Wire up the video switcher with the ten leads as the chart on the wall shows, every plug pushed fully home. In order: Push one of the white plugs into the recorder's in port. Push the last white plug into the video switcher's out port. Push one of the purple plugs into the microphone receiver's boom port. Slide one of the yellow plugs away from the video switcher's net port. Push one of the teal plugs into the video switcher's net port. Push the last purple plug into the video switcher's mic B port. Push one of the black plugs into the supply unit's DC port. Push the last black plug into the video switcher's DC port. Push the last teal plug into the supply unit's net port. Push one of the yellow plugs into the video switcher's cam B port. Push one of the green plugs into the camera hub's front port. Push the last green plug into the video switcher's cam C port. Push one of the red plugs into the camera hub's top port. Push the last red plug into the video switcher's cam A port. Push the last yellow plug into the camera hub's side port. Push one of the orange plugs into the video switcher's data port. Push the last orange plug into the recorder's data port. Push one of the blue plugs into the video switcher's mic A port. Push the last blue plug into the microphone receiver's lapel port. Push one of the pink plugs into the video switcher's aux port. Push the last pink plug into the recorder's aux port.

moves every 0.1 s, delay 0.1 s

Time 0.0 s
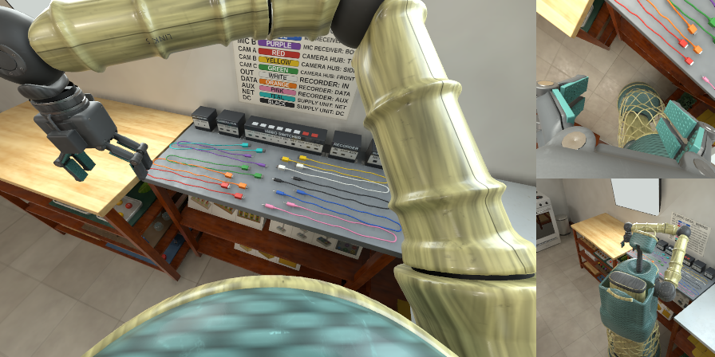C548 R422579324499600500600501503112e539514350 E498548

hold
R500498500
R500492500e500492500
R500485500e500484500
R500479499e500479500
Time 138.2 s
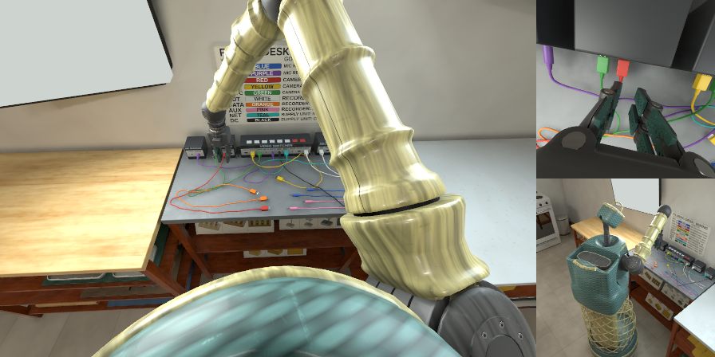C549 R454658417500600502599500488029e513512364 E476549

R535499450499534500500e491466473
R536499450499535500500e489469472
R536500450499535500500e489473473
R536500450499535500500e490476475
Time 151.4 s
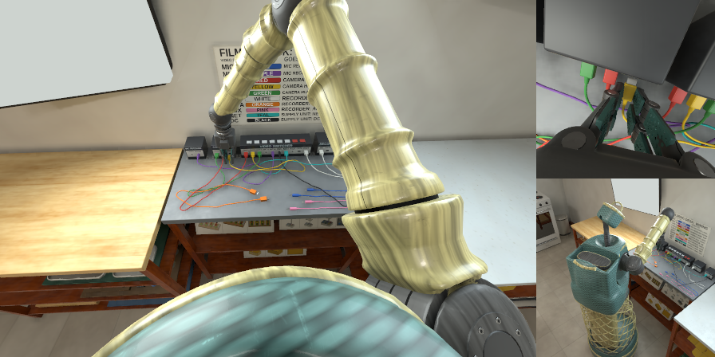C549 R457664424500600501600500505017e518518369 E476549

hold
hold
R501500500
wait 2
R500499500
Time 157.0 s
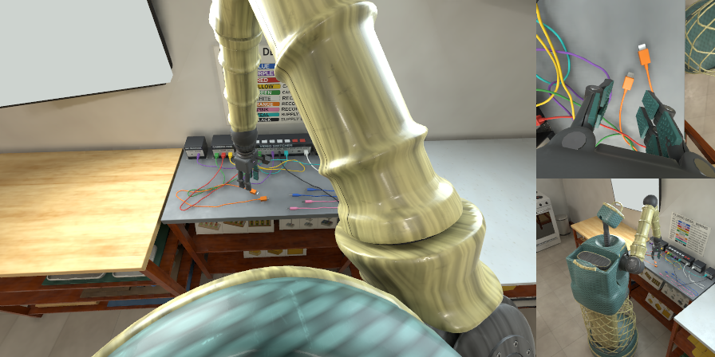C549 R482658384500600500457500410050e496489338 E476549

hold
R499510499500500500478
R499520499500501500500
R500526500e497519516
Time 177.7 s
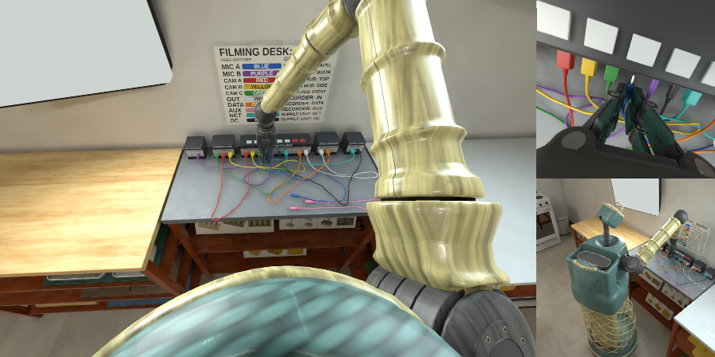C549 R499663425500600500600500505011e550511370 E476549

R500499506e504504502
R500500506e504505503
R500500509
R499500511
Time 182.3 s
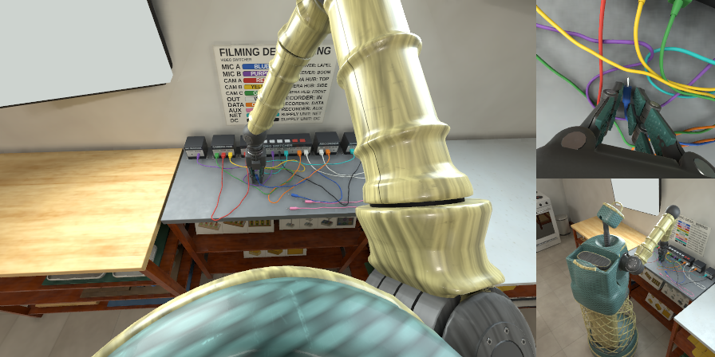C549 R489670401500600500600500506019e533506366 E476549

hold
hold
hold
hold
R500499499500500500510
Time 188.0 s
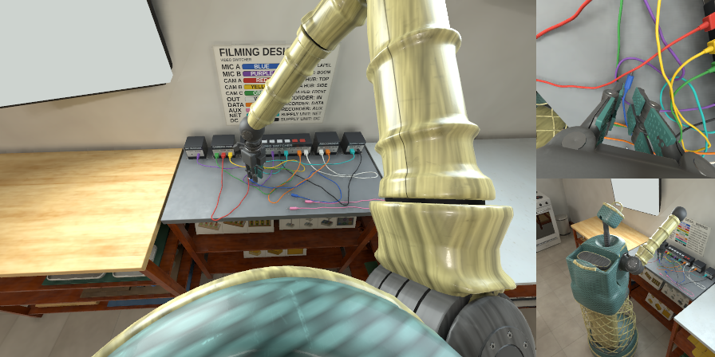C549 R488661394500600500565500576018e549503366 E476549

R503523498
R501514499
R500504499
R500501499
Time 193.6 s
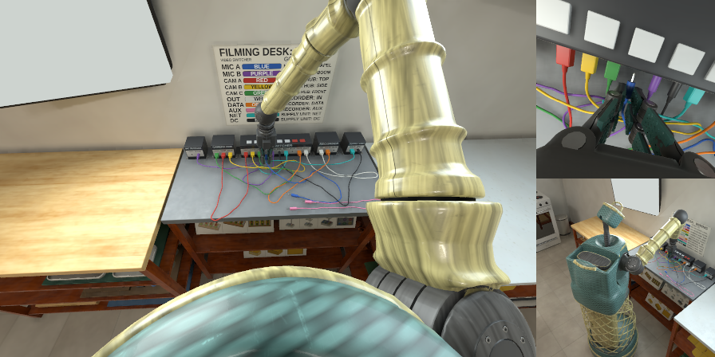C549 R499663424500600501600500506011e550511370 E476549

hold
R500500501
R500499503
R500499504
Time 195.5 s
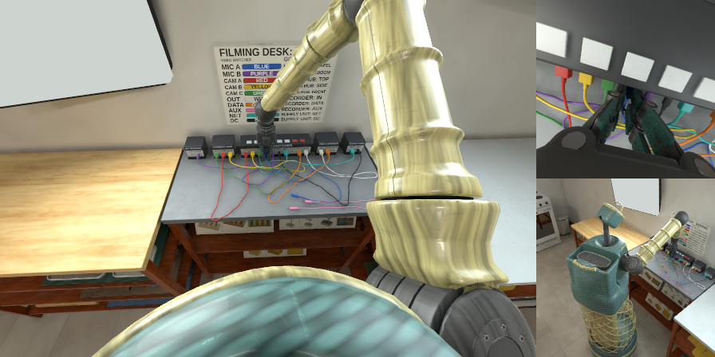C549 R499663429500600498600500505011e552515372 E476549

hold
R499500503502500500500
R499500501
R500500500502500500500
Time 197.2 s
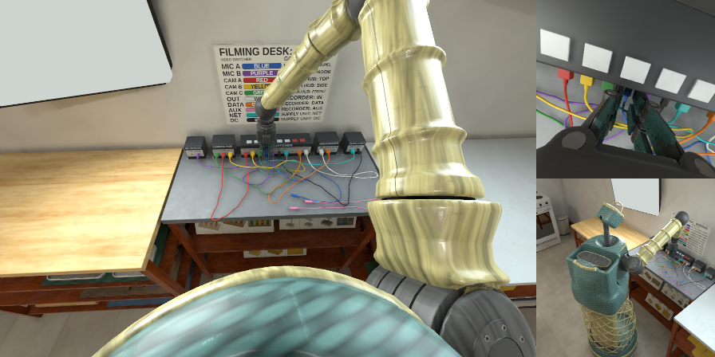C549 R499661429500600499600500505017e552513371 E476549

R513492473500486500533
R521496460500477500500e526484489
R526498452500470500500e533484488
R529499451500467500500e533485487
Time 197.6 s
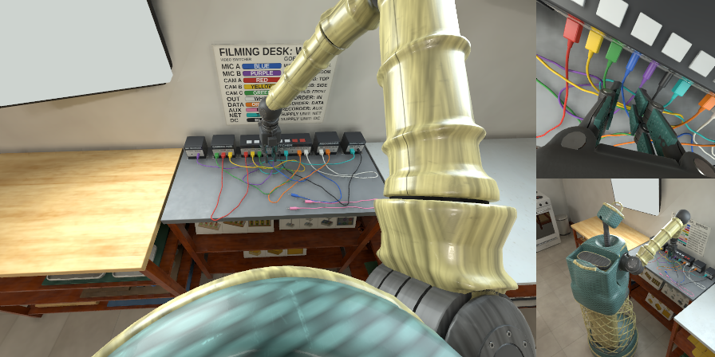C549 R505658418500600499596500527036e560506367 E476549

R530500451500466500500e532487486
R530501451500466500500e532488485
R529500451500466500500e531489485
R528499452500467500500e529490485
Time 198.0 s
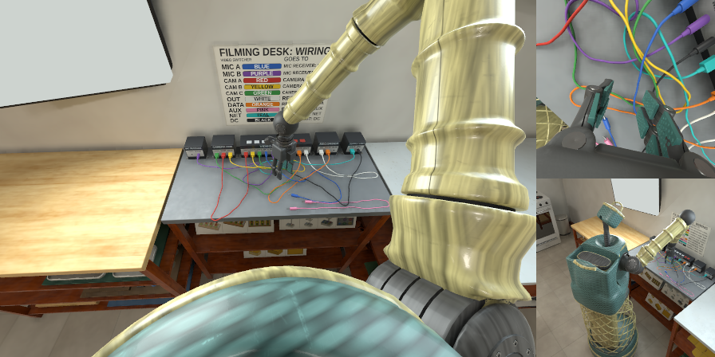C549 R518658396500600500570500571050e574500360 E476549

R525500459499472499500
R518500471499479499500
R510501483500487500500
R505502493
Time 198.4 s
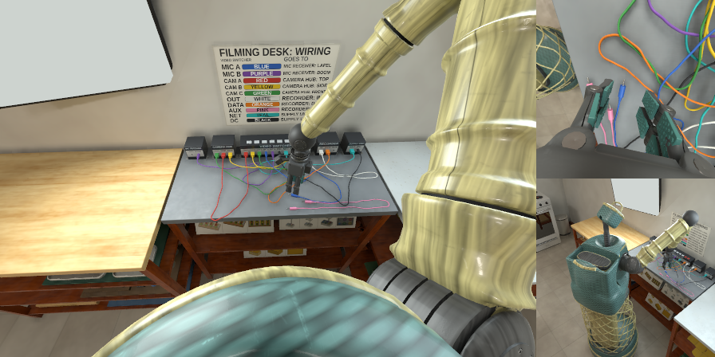C549 R529658379500600501534500594050e583496355 E476549

hold
R500501500499500499500
hold
R499500500
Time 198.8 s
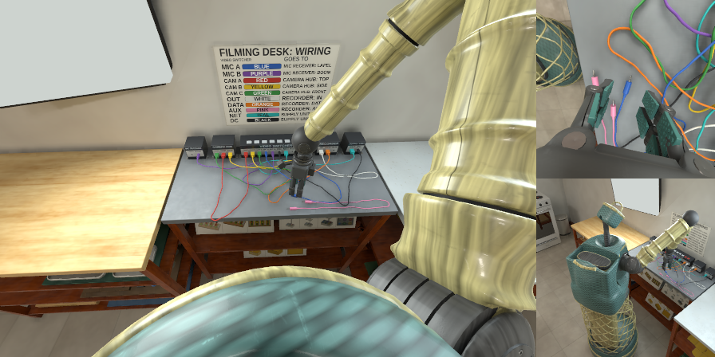C549 R530658377500600500529500596050e584495354 E476549

hold
R499499500
R499501500500500500472
R500509501
R500518501500501500500e489510511
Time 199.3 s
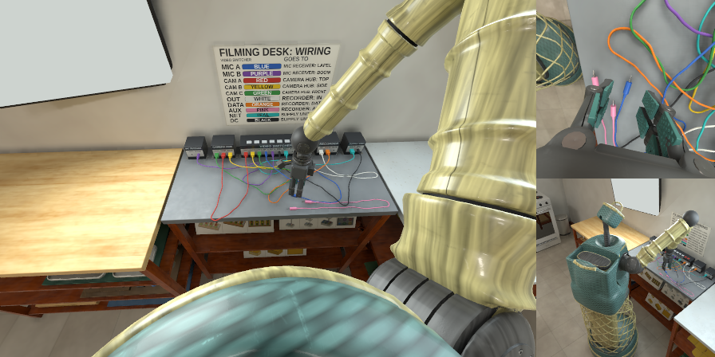C549 R530659377500600500529500596050e584496355 E476549

R500523501e485513514
R500523501e483513514
R500515500e487508510
R500506500e494503504
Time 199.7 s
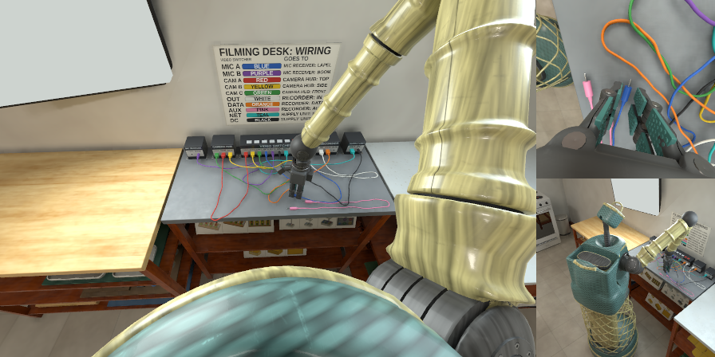C549 R530668377500600500530500595022e578501360 E476549

R503501499e499500500
R506501497e502499499
R505502498e501500500
R504503499e499501501
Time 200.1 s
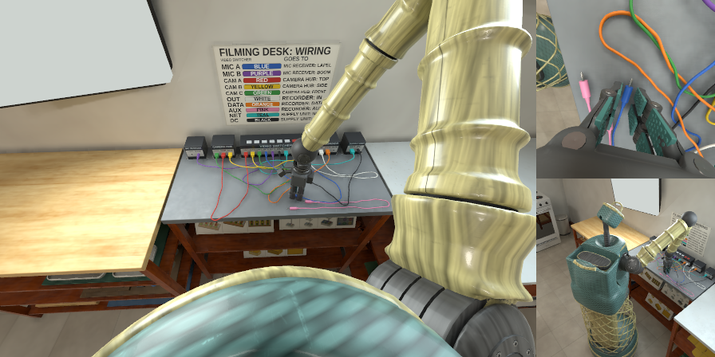C549 R531670377500600500530500595022e577502361 E476549

R502502499e499501501
R500500499500500500478
hold
hold
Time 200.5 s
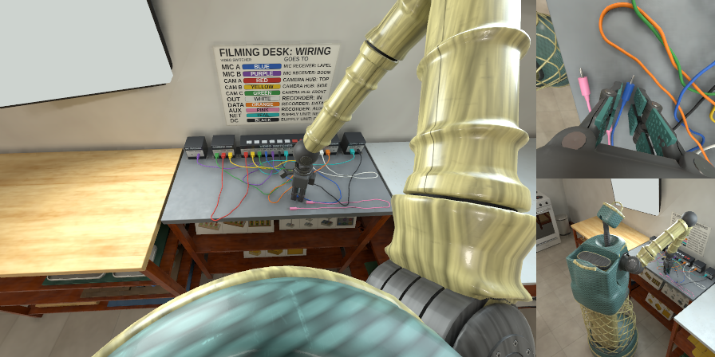C549 R532671377500600500530500595019e577502362 E476549

hold
R500498500
R499491500
R497480500500501500500
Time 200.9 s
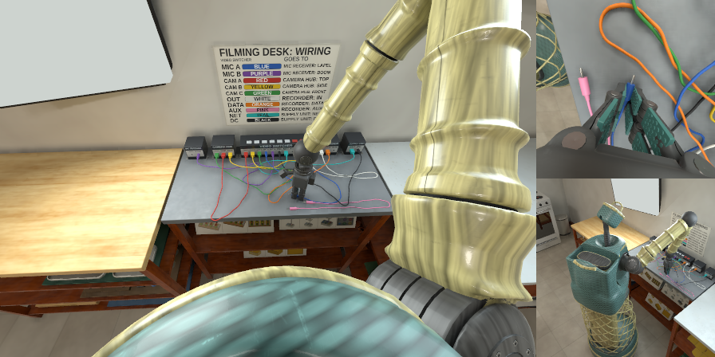C549 R533671377500600500530500595011e577502361 E476549

R487465504500504500500e517483482
R474456508500507500500e513481481
R458464513500512499500e491487492
R446478519500515500500e469494504
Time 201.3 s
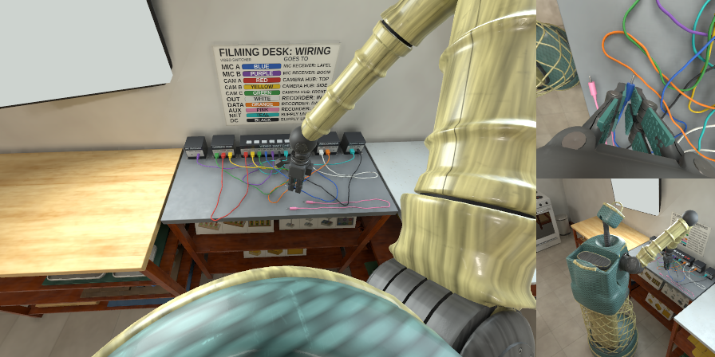C549 R527657379500600500536500593011e582495355 E476549

R440490522500517500500e456501511
R439497521500518501500
R440500520500517501500
R439500521500517501500
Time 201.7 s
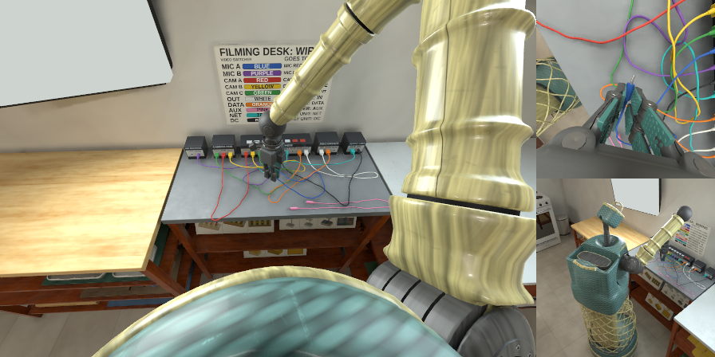C549 R502650387501600500558500581011e564494358 E476549

R437500521500518501500e450511510
R438500521501517501500e452513508
R439500521501517501500e452514506
R439500521501518501500e452516504
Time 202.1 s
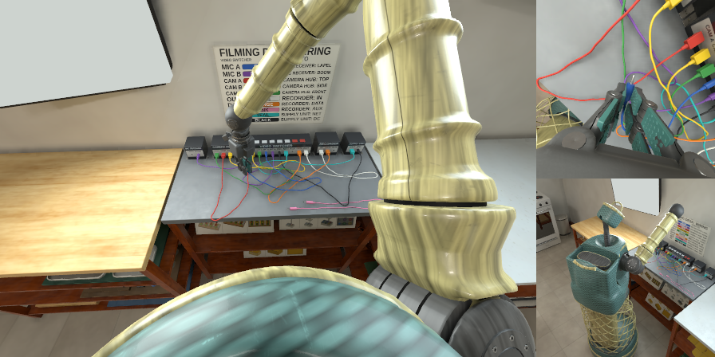C549 R475651396501600500577500563011e542499362 E476549

R439500521501517500500e453518503
R439500521501517500500e453520502
R440500521501517501500e453521500
R440500521501517501500
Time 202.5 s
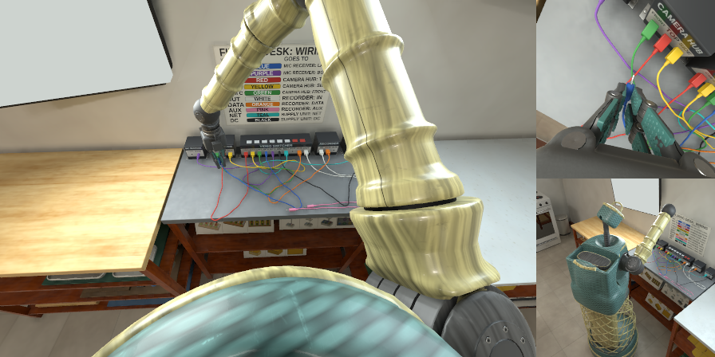C549 R448650405501600500591499541011e521507364 E476549

R440501521501518501500
R442501520501517501500
R452504518501513501500
R465509515501510500500
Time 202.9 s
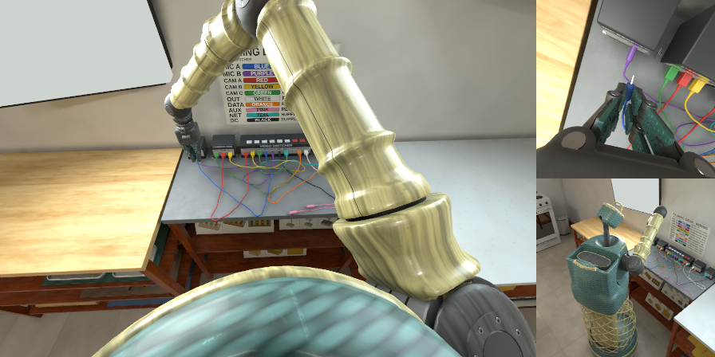C549 R421650414500600499599500515011e500518362 E476549

R482520511501506500500e484527504
R494529507501502501500e494524507
R500527505
R501518504
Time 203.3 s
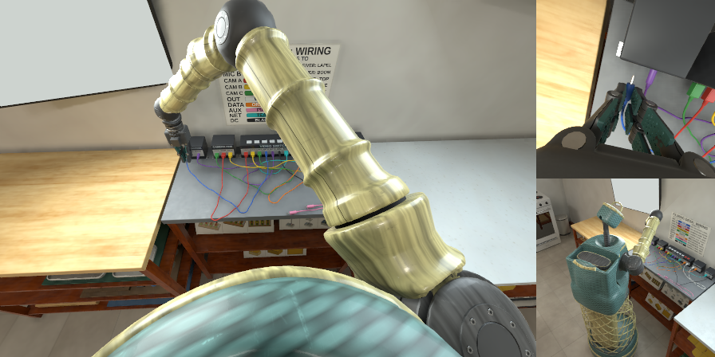C549 R411659419500600500600500505011e491531363 E476549

R501509502
hold
R501500501
hold
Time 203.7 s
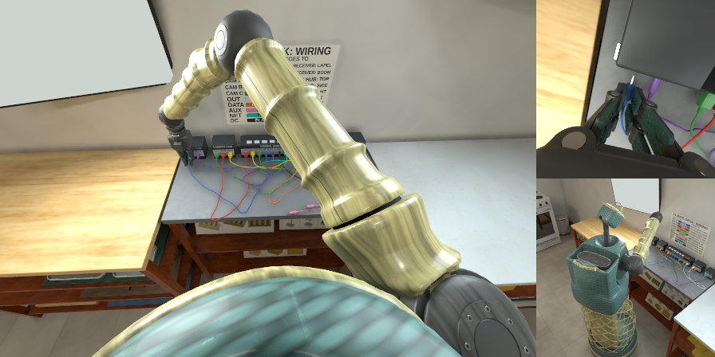C549 R411664420500600500600500505011e490534364 E476549

hold
hold
R500499501
R500499503
R500500505
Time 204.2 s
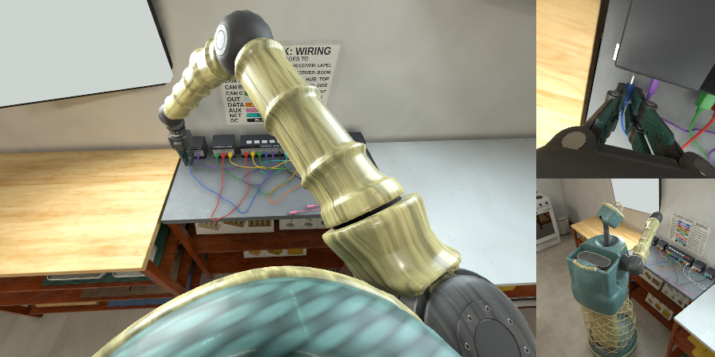C549 R411664420500600500600500506011e490534365 E476549

R500500506
R500500506
R500499506
R500499507
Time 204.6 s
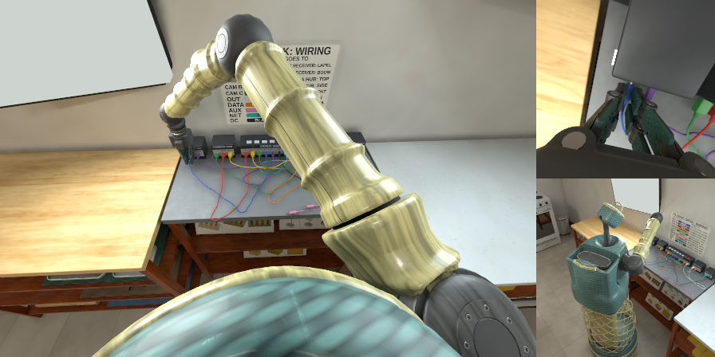C549 R411664423500600500600500506011e491536365 E476549

R500499509
R500499509499500500500
R500499509498500500500
R500499509
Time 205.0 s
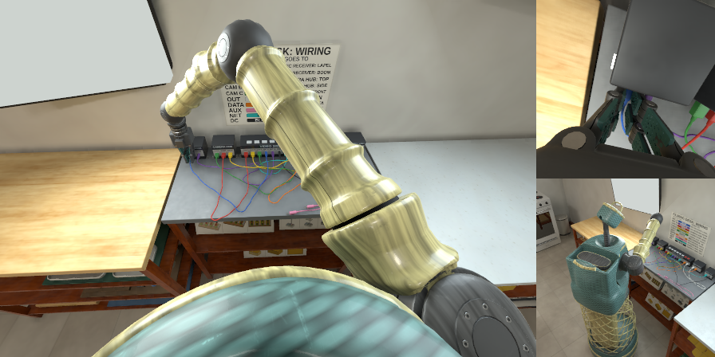C549 R411664425500600498600500506011e491539366 E476549

hold
R501499503
R501500501
R501500499
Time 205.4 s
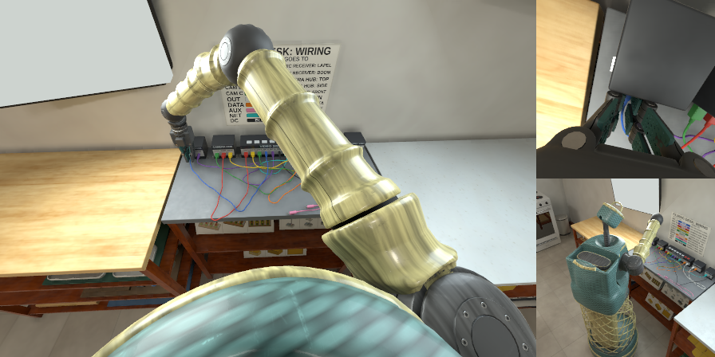C549 R411663426500600497600500506011e491540367 E476549

R501500498501500500500
R500499498
R500499498
hold
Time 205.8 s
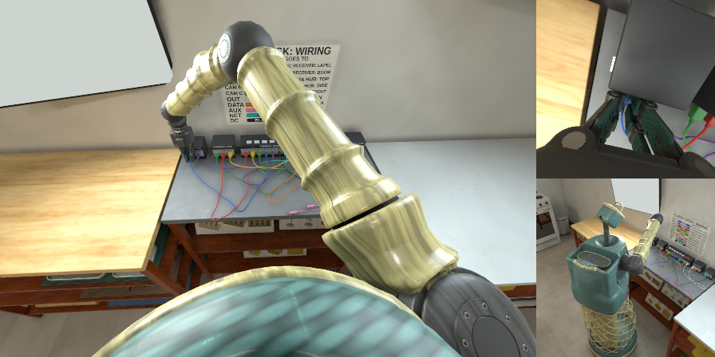C549 R411663426500600498600500506011e491539366 E476549

hold
R500499498500500500510
R500499498500500500506
hold
hold
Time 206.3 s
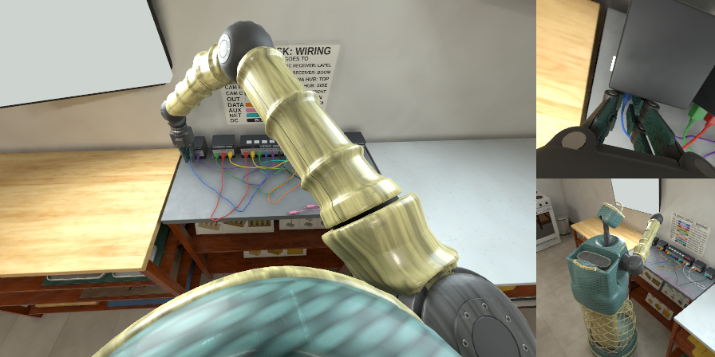C549 R411663425500600498600500506019e491538366 E476549

R500497500
R500491500
R504486495500499500500
R512486487500496500500
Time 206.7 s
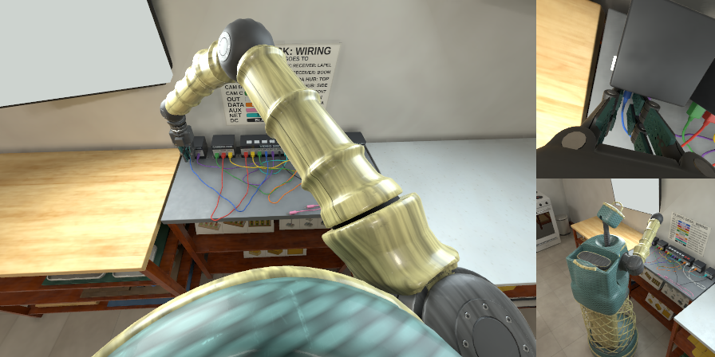C549 R411662425500600498600500506017e491537366 E476549

R525490480500490500533e522472500
R540496472500483499500e533468502
R550499469500480500500
R553499469500478500500
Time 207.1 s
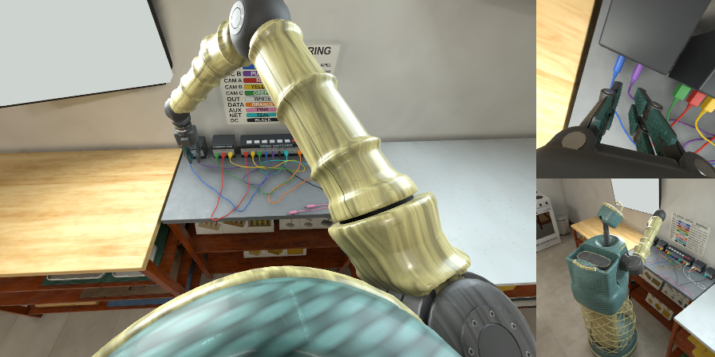C549 R422658417500600499598500521033e501525366 E476549

R555499469500477499500
R555500469499477499500e543477501
R555500469499477499500e545481502
R555500470499477500500
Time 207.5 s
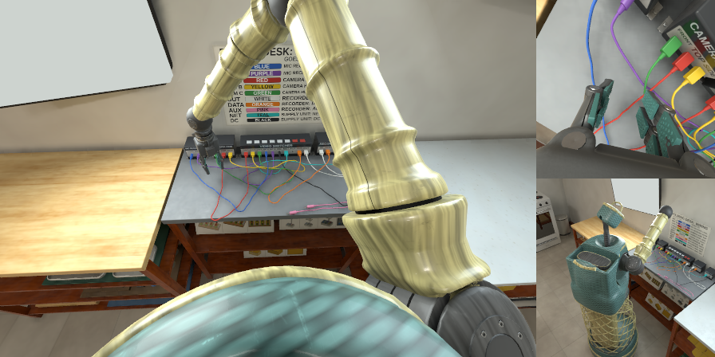C549 R446657403500600500585500553050e519512366 E476549

R555500470500477500500
R555500469500477499500
R555500469499477499500e540485495
R555500470499477499500e542488495
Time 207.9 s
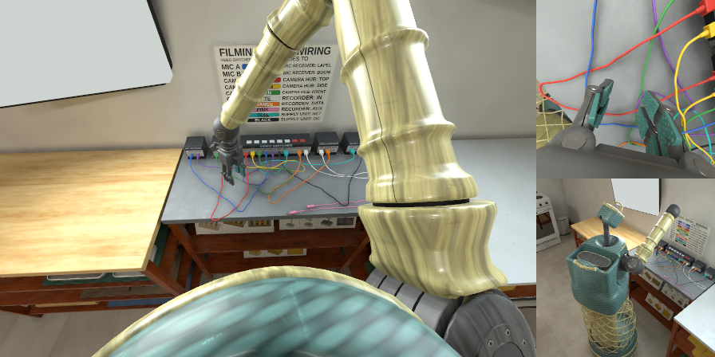C549 R470658390500600501561500579050e536502364 E476549

R556500470500477499500e541488493
R555500470500477499500e539488491
R555500470500477499500
R555500470500477499500
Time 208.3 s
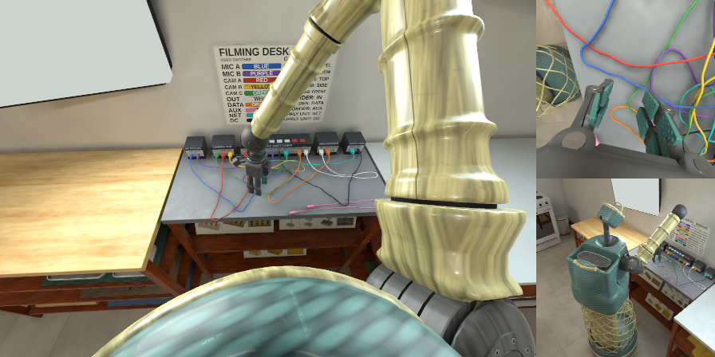C549 R494657377500600501530499595050e554496360 E476549

R554500470499477499500e538490488
R554500470499477499500e540493488
R548500474500480499500e533493488
R536500480500485499500e523494490
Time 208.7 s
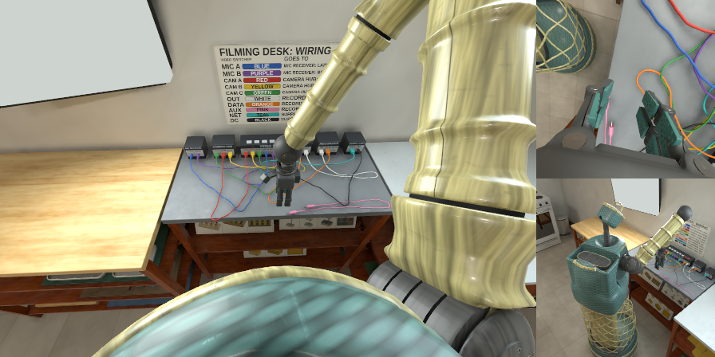C549 R519657363499600500494500600050e570491355 E476549

R522501488500491499500e513497494
R510502495500496499500e503500499
R503502499e498501501
R501501500e498501501
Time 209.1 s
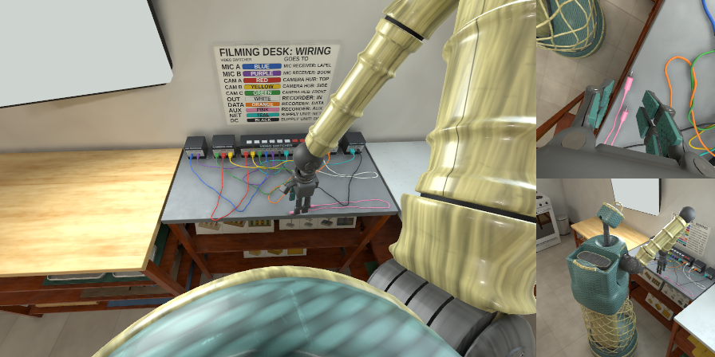C549 R530658357499600501479499598050e578490352 E476549

Re499500501
R499500500
hold
R500505501500500500472
